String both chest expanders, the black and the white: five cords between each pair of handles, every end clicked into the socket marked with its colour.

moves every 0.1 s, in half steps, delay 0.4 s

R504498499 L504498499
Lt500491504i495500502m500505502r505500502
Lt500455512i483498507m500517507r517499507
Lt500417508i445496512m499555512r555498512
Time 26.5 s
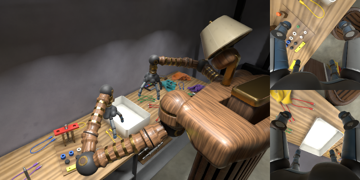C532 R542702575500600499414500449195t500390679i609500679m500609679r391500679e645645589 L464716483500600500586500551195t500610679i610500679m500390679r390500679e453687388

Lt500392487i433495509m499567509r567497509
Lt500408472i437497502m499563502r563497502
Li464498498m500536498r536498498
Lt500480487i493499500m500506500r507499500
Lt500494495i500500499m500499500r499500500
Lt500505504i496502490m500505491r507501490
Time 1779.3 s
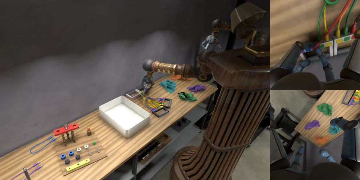C532 R694654693500600500431500572163t500352655i580500679m500535632r420500679e796605678 L546776699488599502473499404163t500648655i515499677m500466632r487502677e538657605

L502516498500500502500
L502516498
L502518498
L502520498500500502500
hold
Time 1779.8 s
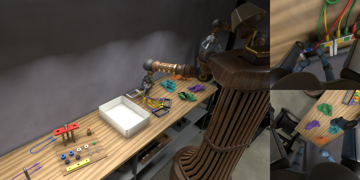C532 R695654693499600500431500572163t500352655i580500679m500535632r420500679e796605678 L546776699486599503473499404163t500648655i514499677m500466632r487503677e538657606

hold
L502512498
L502502498
L502496498
L502490498
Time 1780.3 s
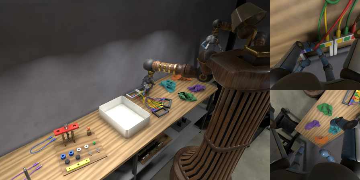C532 R695654693499600500431500572163t500352655i580500679m500535632r420500679e796605678 L546776699484599503473499404163t500648655i514500677m500466632r487503676e539656607

L502490498
L502492498
hold
hold
hold
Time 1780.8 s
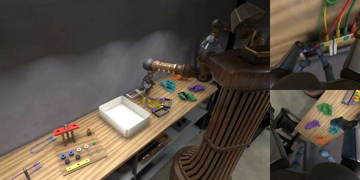C532 R694655693500600500431500572163t500352655i580500679m500535632r420500679e796605678 L546775699485599503473499404163t500648655i515499678m500466632r487502677e538656606

hold
L502498498
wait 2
Lt500501499
Lt500503498
hold
Lt500501499
Lt500498501
hold
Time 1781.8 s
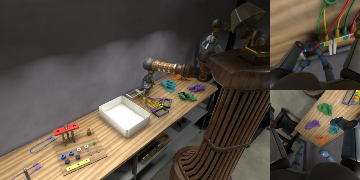C532 R694654693500600500431500572163t500352655i580500679m500535632r420500679e796605678 L546775699485599503473499404163t500648655i515499678m500466632r487502677e538655606

Lt500500499
hold
hold
L507490493
L514484486500502500500
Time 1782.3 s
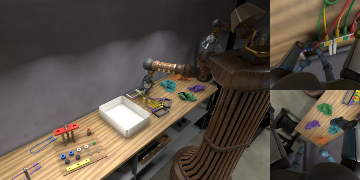C532 R694654693500600500431500572163t500352655i580500679m500535632r420500679e796605678 L546775699485599503473499404162t500648655i515499678m500466632r487502677e538655606

L522484483497512496500
L532488481497522492500e498494498
L536494483495528491500e500496500
L536498485495532491500e500506498
L536500487494534489500e499510496
L536500485494534489500e502512502
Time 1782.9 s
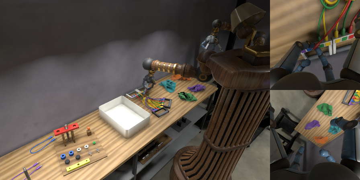C532 R694654693500600500431500572163t500352655i580500679m500535632r420500679e796605678 L548772697486599503469498405160t500645657i515499678m500466632r487502677e537654604

L534500483495532491500e502506502
L534502481497534492500
L533504477497534494500
L529504476500534498500
L527506476500534500500
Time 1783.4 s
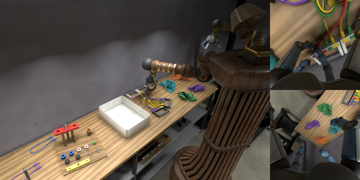C532 R694654693500600500431500572163t500352655i580500679m500535632r420500679e796605678 L559772693496600501442498419160t500645657i515499678m500466632r487502677e535653602

L526506474498534500500e503502504
L526506474498534498500e503498506
L527506476500534498500
L525510476500532500500
L519514479500528500500
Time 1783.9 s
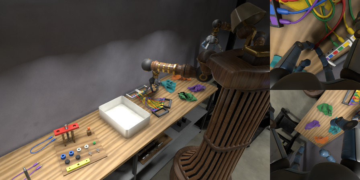C532 R694654693500600500431500572163t500352655i580500679m500535632r420500679e796605678 L567774687499600500418500442160t500645657i515499678m500466632r487502677e534654600

L512518488500516500500
L505518495
L502518498500500500500
L502514498
L502508498
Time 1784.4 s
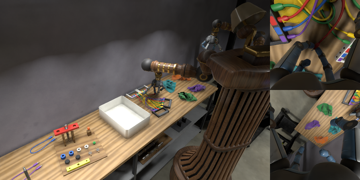C532 R694654693500600500431500572163t500352655i580500679m500535632r420500679e796605678 L573777681500600499404500471160t500645657i515499678m500466632r487502677e534654599

hold
hold
hold
hold
hold
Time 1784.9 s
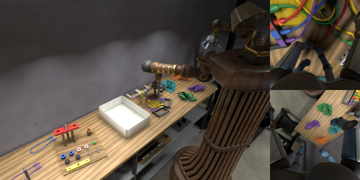C532 R694654693500600500431500572163t500352655i580500679m500535632r420500679e796605678 L574781680500600499404500473160t500645657i515499678m500466632r487502677e535657600

hold
Lt500505496i508500500r492500501
hold
Li508500500
Li505500501r493499500
Li500501501r498499501
Li498501501r500499501
Li497501501r502499501
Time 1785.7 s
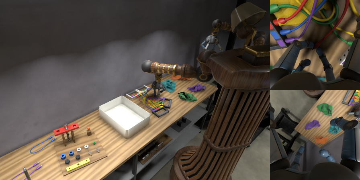C532 R694654693500600500431500572163t500352655i580500679m500535632r420500679e796605678 L574781680500600499404500473165t500650653i520499677m500466632r482502677e535657600

hold
hold
L495498497500498500500
L489496494500494500500e500498502
L484498490500490500500
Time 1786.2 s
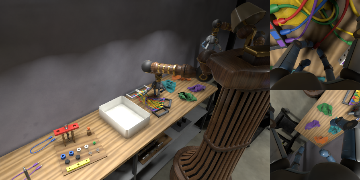C532 R694654693500600500431500572163t500352655i580500679m500535632r420500679e796605678 L574781680500600499404500473165t500650653i521500679m500466632r480501678e535657600

L484500490500490500500
L491502493
L498502498
L502502500
hold
Li499501501r500499501
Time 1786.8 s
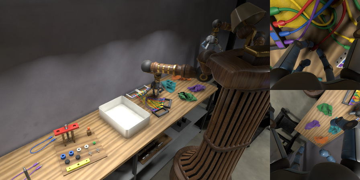C532 R694654693500600500431500572163t500352655i580500679m500535632r420500679e796605678 L571782679500600499406500467165t500650653i520500679m500466632r480500678e534656598

hold
Lr500498502
hold
Li500501500
Li501500500r498498501
hold
Lr498500500
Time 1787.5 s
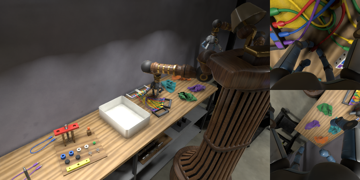C532 R695654693500600500431500572163t500352655i580500679m500535632r420500679e796605678 L570782678500600499406500466165t500650653i519500679m500466632r481500679e533657597

Li492500499r510500498
Li486500493r516500492
Li487500494r514500492
Li492500495r510500494
Li493499496r509500495
hold
Li494499497
hold
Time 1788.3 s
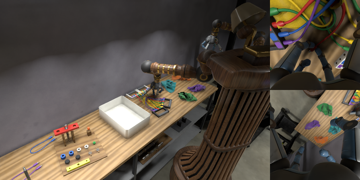C532 R695654693500600500431500572163t500352655i580500679m500535632r420500679e796605678 L570782678500600499406500466165t500650653i515500678m500466632r487500678e534657597

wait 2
L502492498
L502484498
L502478500
L502478498
L502486498
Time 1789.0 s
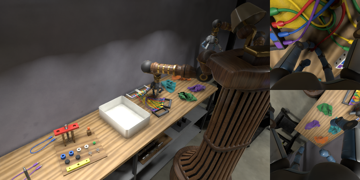C532 R694654693500600500431500572163t500352655i580500679m500535632r420500679e796605678 L570782678500600499406500466165t500650653i516500678m500466632r487500677e534657597

hold
hold
hold
hold
hold
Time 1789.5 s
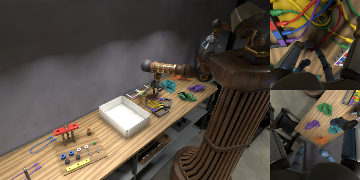C532 R694654693500600500431500572163t500352655i580500679m500535632r420500679e796605678 L570778678500600499406500466165t500650653i516500678m500466632r487500677e533654597

hold
L505488503502490502500
L503478508502480502500
L500472514502472500500e503490510
L493472519502466500500e503488510
L485480520500464500500
L479488519500464500500
L475490520500464500500
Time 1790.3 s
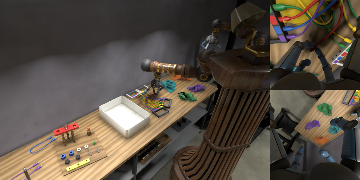C532 R694654693500600500431500572163t500352655i580500679m500535632r420500679e796605678 L570775680499600500410500457165t500650653i516500678m500466632r487500677e533653597

L473492520500464500500
L473494520502466500500e506504511
L473494520502466502500
L469494523503464504500
L467496523503464506500
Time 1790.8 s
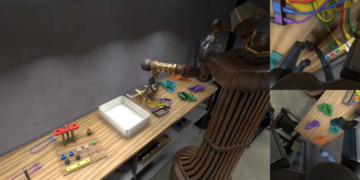C532 R694654693500600500431500572163t500352655i580500679m500535632r420500679e796605678 L565771686500600500430500428165t500650653i516500678m500466632r487500677e533653598

L463502524503468510500
L461506524506470513500e514502524
L461508524506470515500e517500530
L461508524507474517500
L476512516504484514500
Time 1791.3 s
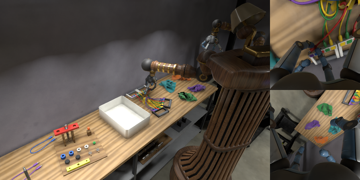C532 R694654693500600500431500572163t500352655i580500679m500535632r420500679e796605678 L555770693497600501459500409165t500650653i516500678m500466632r487500677e534653600

L491512505503492506500
L498508500
L500500498
L502496498500500502500
hold
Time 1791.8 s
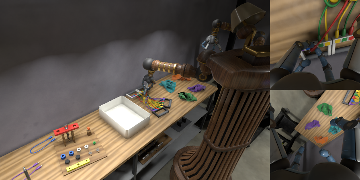C532 R694654693500600500431500572163t500352655i580500679m500535632r420500679e796605678 L546774699484599503480500402165t500650653i516500679m500466632r487500677e538654606

hold
L502498500
hold
hold
L504500497500504500500
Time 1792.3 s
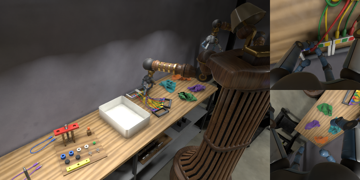C532 R694654693500600500431500572163t500352655i580500679m500535632r420500679e796605678 L545775699483599503481500402165t500650653i516500679m500466632r487500677e538655606

L506504497500508502500
L504504497
L502504500501502504500
L502504500501500504500
L504506497501500504500
L502508498501500504500
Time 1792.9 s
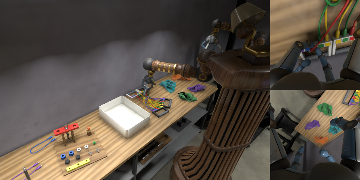C532 R694654693500600500431500572163t500352655i580500679m500535632r420500679e796605678 L546775699483598504478500402165t500650653i516500679m500466632r487500677e538655606

L502508498501500504500
L502508498
hold
hold
L502502498
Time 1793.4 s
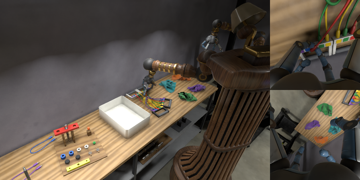C532 R695654693500600500431500572163t500352655i580500679m500535632r420500679e796605678 L546776699480598505477500403165t500650653i516500678m500466632r487500677e538655607

L502496498
L502492498
L502488498
hold
hold
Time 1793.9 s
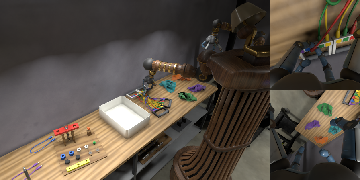C532 R695654693500600500431500572163t500352655i580500679m500535632r420500679e796605678 L546776699479598505477500403165t500650653i517500678m500466632r488500677e539655607

hold
hold
hold
hold
L502496498
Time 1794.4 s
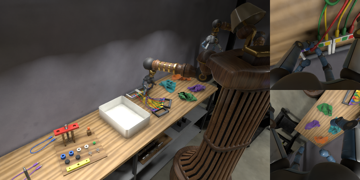C532 R694654693500600500431500572163t500352655i580500679m500535632r420500679e796605678 L546774699479598505477500403165t500650653i517500679m500466632r488500677e538654607

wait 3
L500502498499502494500
L498504500499502490500e505512505
L498506500499502494500
L500504498500502500500
L504504497501500504500
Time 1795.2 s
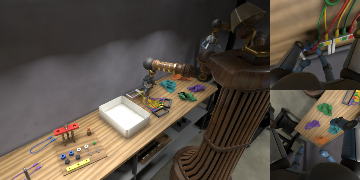C532 R694654693500600500431500572163t500352655i580500679m500535632r420500679e796605678 L546774699479598505477500403165t500650653i517500679m500466632r488500677e538654607

L504504497501500506500
L502508498501500506500
L502510498501500504500
L502510498501500504500
L502510498
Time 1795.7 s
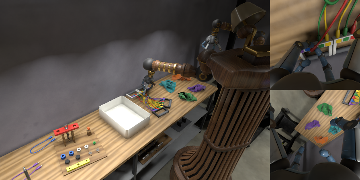C532 R694654693500600500431500572163t500352655i580500679m500535632r420500679e796605678 L546776699482598504476500403165t500650653i517499679m500466632r488500677e538655607

hold
hold
hold
L501502496
L501496496
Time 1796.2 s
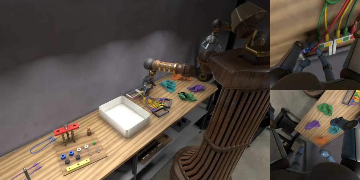C532 R695654693499600500431500572163t500352655i580500679m500535632r420500679e796605678 L545777699478597505476499403165t500650653i517499678m500466632r487500677e539655608

L502492498
L504488497
L502488498
hold
hold
hold
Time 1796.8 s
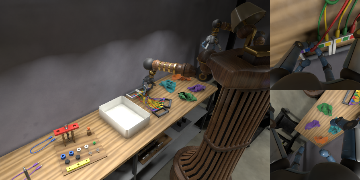C532 R694655693500600500431500572163t500352655i580500679m500535632r420500679e796605678 L546776699478597505476499403165t500650653i517499679m500466632r487500677e539655607

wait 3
Li483501490r516500490
hold
hold
Li484500491
hold
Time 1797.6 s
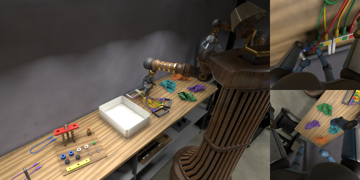C532 R694654693500600500431500572163t500352655i580500679m500535632r420500679e796605678 L545775699478597505476499403165t500650653i517499679m500466632r488500677e538654607

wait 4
L505498495500490500500
L509498493502480500500
L513496490502472498500e505504509
L512496488500466498500e508504511
L514496488500464498500e507510509
L514498486501464496500e505512505
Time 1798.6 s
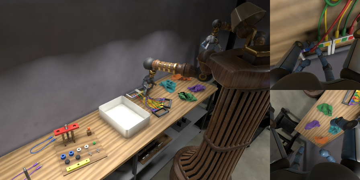C532 R694654693500600500431500572163t500352655i580500679m500535632r420500679e796605678 L546775698478598504481499402165t500650653i517499679m500466632r488500677e539654607

L514498486501464496500e505512505
L512496486500464498500e505512503
L514496486500464498500e505512503
L514496488502464498500e505512505
L512496488502464498500e505512505
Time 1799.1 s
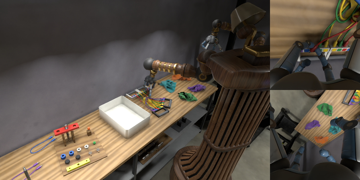C532 R694654693500600500431500572163t500352655i580500679m500535632r420500679e796605678 L549775695481598498514501401165t500650653i517499679m500466632r488500677e539655608

L514498486499464496500e505512503
L514498486499464496500e502510500
L512500488502466498500e502514500
L511512490502474498500e504520501
L507524493500482498500e509524505
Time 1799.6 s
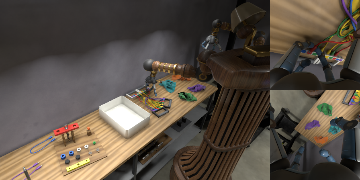C532 R694654693500600500431500572163t500352655i580500679m500535632r420500679e796605678 L553774692485599492548501412165t500650653i517499679m500466632r488500677e539657607

L503528495e512524510
L502522498
L502512498
L502500498502500500500
L502496498
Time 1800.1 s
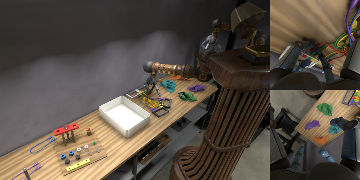C532 R694654693500600500431500572163t500352655i580500679m500535632r420500679e796605678 L556778689489599489568499427165t500650653i517499679m500466632r488500677e539660606

hold
hold
hold
hold
L500498502500494500500
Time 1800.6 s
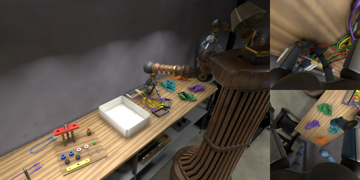C532 R694654693500600500431500572163t500352655i580500679m500535632r420500679e796605678 L556780689490599490568500427165t500650653i517499679m500466632r488500677e539662606

L497498505502490500500
L493500507504486499500
L491502507504486499500
L493500507502492500500
L495498505
hold
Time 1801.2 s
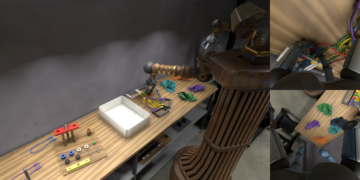C532 R694654693500600500431500572163t500352655i580500679m500535632r420500679e796605678 L555781690490599490571500430165t500650653i517499679m500466632r488500677e539663606

L502498500
hold
hold
hold
hold
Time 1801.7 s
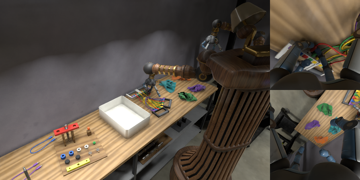C532 R694654693500600500431500572163t500352655i580500679m500535632r420500679e796605678 L553781692491599491576500435165t500650653i517499679m500466632r488500677e540664606

hold
L502498498502504498500
L502498498502508498500
L500500500502506498500
L498498500
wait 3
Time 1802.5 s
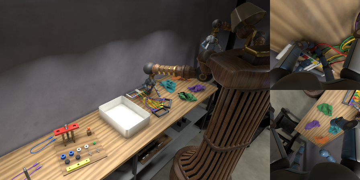C532 R694654693500600500431500572163t500352655i580500679m500535632r420500679e796605678 L553781692492599492574500432165t500650653i517499679m500466632r488500677e539665606

hold
hold
hold
L502498500
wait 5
L500498498
hold
L498500500
L498498502
L498498502
L498498502
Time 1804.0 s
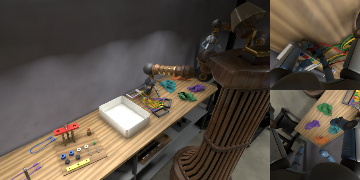C532 R694654693500600500431500572163t500352655i580500679m500535632r420500679e796605678 L553781692493599492573500432165t500650653i517499679m500466632r488500677e539665605

hold
L500498500
L500498500
hold
hold
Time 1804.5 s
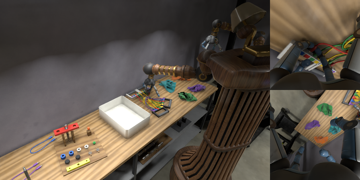C532 R694654693500600500431500572163t500352655i580500679m500535632r420500679e796605678 L552781693493599492573500432165t500650653i517500679m500466632r488500677e540665606

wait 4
L500498500
L498498500
L498498502
L498498502
L498498502
hold
hold
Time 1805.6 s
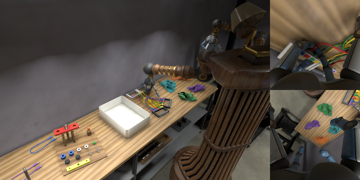C532 R695654693500600500431500572163t500352655i580500679m500535632r420500679e796605678 L552781694493599492573500432165t500650653i517501679m500466632r488502677e540665606

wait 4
L496498501500502500500
hold
L496498503
L494498503
L496498503
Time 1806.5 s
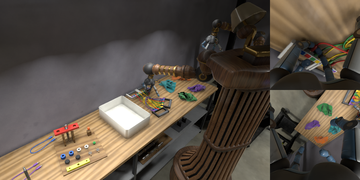C532 R695654693500600500431500572163t500352655i580500679m500535632r420500679e796605678 L551781694493599492573500431165t500650653i517502679m500466632r488503677e540666607

Le506498511
hold
hold
hold
hold
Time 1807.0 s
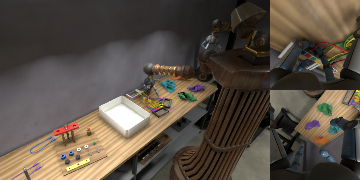C532 R695654693500600500431500572163t500352655i580500679m500535632r420500679e796605678 L551781694493599492572499431165t500650653i517503679m500466632r488504676e541666607

hold
L494498503502502502500
hold
L494498503
L494498503500500500500
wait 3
